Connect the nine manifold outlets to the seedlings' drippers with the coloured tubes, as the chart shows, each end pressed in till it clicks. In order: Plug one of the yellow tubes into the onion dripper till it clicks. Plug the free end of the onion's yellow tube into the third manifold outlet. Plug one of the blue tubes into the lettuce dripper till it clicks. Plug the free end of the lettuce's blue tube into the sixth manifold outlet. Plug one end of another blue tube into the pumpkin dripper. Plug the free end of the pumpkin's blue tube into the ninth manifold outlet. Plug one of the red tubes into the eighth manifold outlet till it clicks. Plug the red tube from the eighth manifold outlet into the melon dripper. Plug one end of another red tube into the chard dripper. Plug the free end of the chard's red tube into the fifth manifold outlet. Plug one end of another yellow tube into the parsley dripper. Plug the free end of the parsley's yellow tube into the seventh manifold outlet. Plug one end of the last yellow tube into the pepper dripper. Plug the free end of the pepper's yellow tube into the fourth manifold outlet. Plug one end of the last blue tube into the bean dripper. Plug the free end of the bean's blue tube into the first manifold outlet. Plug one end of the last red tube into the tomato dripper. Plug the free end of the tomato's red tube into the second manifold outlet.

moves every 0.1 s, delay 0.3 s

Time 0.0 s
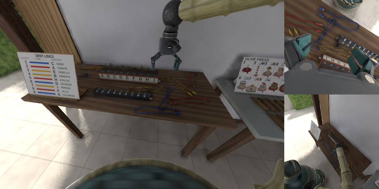C542 R533563372500600500400500499112e621483294 E500542

hold
R500499500
R500496500e500496500
R499493500e500492500
R499489499e500489500
R500486499e500486500
R500482500e500482500
R499479500e500480500
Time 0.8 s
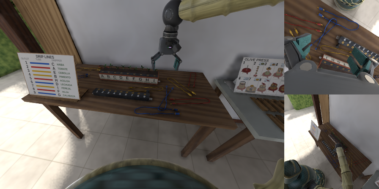C542 R533563372500600500400500499112e621483294 E500542

R499477500e500479499
R500475500e499478499
R500476500e500478499
R499478500e500479500
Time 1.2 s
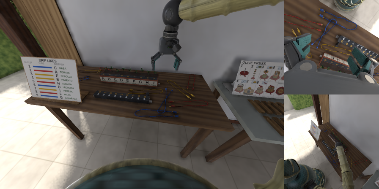C542 R533562372500600500400500499112e621483294 E500542

R499480500e500480500
R500480500e500480500
R500479500e500479500
R500478500e500479500
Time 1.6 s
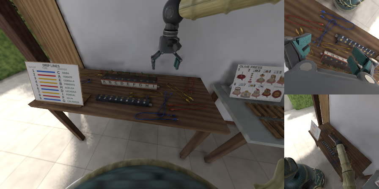C542 R533561372500600500400500499112e621482294 E500542

R499480500e500479500
R499479500e500479500
R500480499e500479500
R500479499e500479500
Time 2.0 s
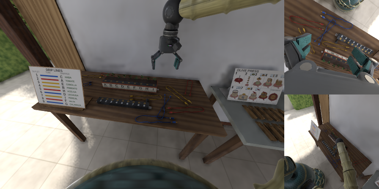C542 R533561372500600499400500499112e621482294 E500542

R500479500e500479500
R499478500e500479500
R499479500e500479500
R499480500e500479500
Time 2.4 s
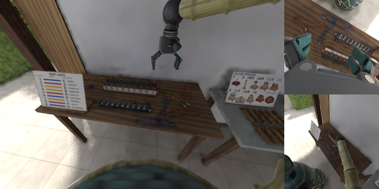C542 R533561372500600499400500499112e621482294 E500542

R500479500e500479500
R500479500e500479500
R500480500e500480500
R499481500e500481500
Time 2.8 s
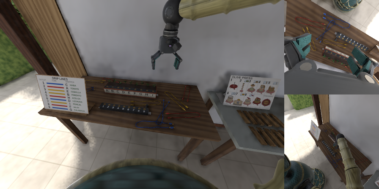C542 R533561372500600500400500499112e621482294 E500542

R499481500e500481500
R499479499e500480500
R500480499e500480500
R500480500e500480500
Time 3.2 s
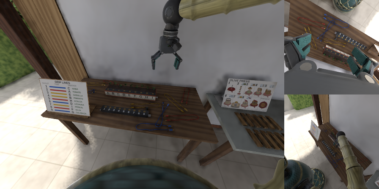C542 R533561372500600500400500499112e621482294 E500542

R500479500e500480500
R499479500e500480500
R499480500e500480500
R499480500e500480500
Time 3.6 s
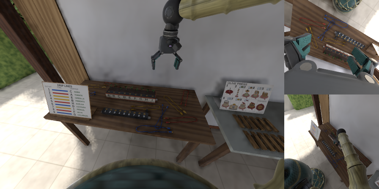C542 R533561372500600500400500499112e621482294 E500542

R500481500e500480500
R500480500e500480500
R500480500e500480500
R499480499e500480500
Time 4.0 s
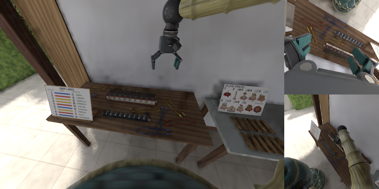C542 R533561372500600500400500499112e621482294 E500542

R499480499e500480500
R499482500e500480501
R500485500e501481502
R500489500e501485502
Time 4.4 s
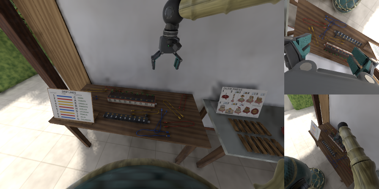C542 R533561372500600499400500499112e621482294 E500542

R500492500e500491501
hold
hold
hold
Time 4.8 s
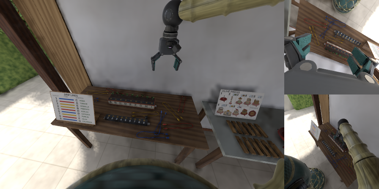C542 R533563372500600499400500499112e621483294 E500542

B504500498
B515500492
B528500485
R500502505 B540499479
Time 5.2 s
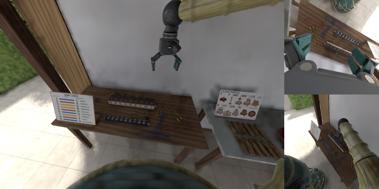C542 R533563372500600499400500499112e621483294 E500542

B549499474
R501500501 B553499473
B553499473
B549499475
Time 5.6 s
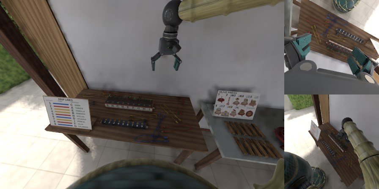C542 R533563372500600500400500499112e621483295 E500542

B540499479
B528499486
R499498497 B514500494
hold
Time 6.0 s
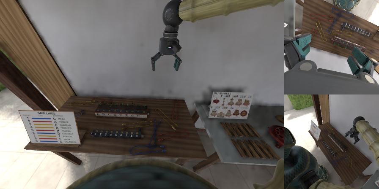C542 R533563372500600499400500499112e621483294 E500542

hold
hold
hold
hold
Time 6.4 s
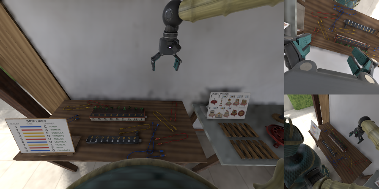C542 R533563372500600499400500499112e621483294 E500542

hold
hold
hold
hold
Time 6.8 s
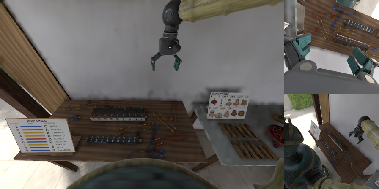C542 R533563372500600499400500499112e621483294 E500542

E501500
E514500
E540500
E568500
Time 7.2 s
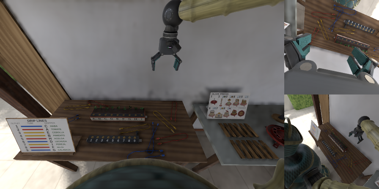C542 R533563372500600500400500499112e621483294 E500542

E583500
E576500
E550500
hold
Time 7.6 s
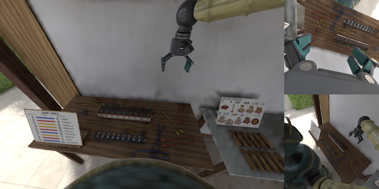C542 R552563367500600500401500513112e629483278 E507542

hold
hold
hold
hold
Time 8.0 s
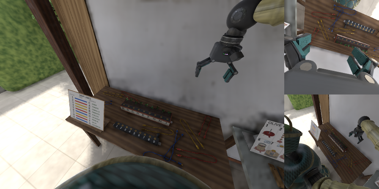C542 R586563349500600499408500538112e637483243 E522542

hold
R496504501499501501460
R493511502498503501460
R487522505496507502460
R481531507494509503466e492503527
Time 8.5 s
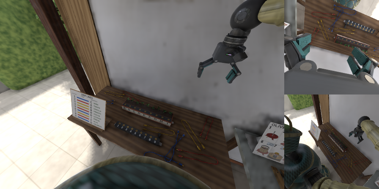C542 R587563348500600499408500539112e637483242 E523542

R477538508492511504500e493507534
R475543509492513505500e492510537
R474546510492514506500e493513538
R473547510492514507500e495517539
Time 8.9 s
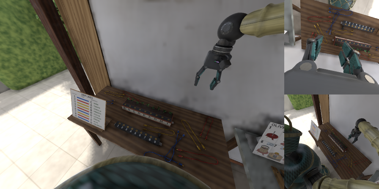C542 R580574350496600492413500549060e635483249 E523542

R473548510492515508500e497521538
R473549510492515509500e499525537
R474550510493515509500e501528536
R474550510494515509500e503530534
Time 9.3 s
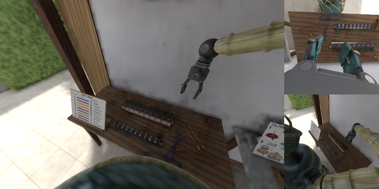C542 R569594354485597481425501566060e631489266 E523542

R473549509494515510500e505534532
R473549509494515510500e506537530
R474550510495515510500e508540527
R475550510496515510500e510543525
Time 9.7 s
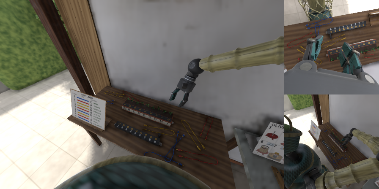C542 R557616358468592476442501581060e631500283 E523542

R475549509497515511500
R475549509497515511500
R475550509498516511500
R476550510498516512500e516559514
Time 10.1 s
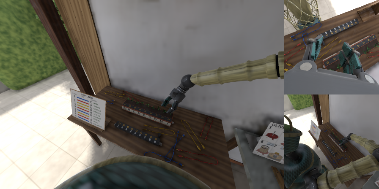C542 R546638362450584478461501592060e633517295 E523542

R476550509499516512500e517564511
R477551508500516511500e515565508
R476550508500515511500
R476549508501515512500
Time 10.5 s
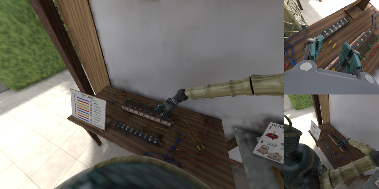C542 R535660366433573487482501598060e637539304 E523542

R478548508502515511500
R480546506502515510500
R481541506502514509500
R484536505502512508500
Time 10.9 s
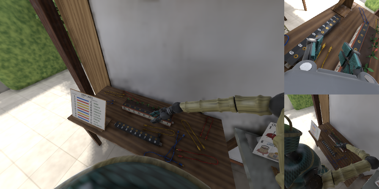C542 R524682369421561502504501600060e642568307 E523542

R489526504502508506500
R494516502502505504500
R497507501501503502500
hold
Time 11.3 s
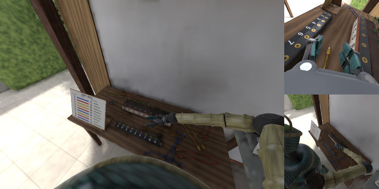C542 R516699371416551517521501598060e644597304 E523542

R500500501
hold
hold
hold
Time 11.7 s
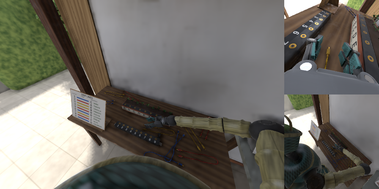C542 R515702372415549521524501597060e645606301 E523542

R495505500501499500470
R491512499501498500500
R492516499500498500500e493517501
R497515500e495514500
R500511500e497510499
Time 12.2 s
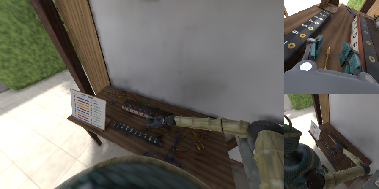C542 R514703372415548520523500597055e644607302 E523542

R500508500500500500500
hold
hold
R499501500
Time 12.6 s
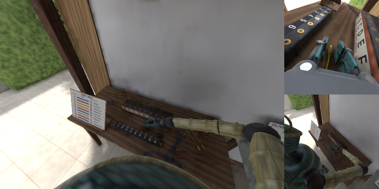C542 R512709372415548519522500598030e642613302 E523542

R499500500500500500490
R499500500500500500490
R499500500500500500490
R499500500500500500479
hold
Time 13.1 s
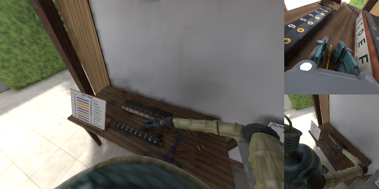C542 R512709372414548519522500598025e642614302 E523542

R500500500
hold
Re502505496
Re504510492
Re504514490
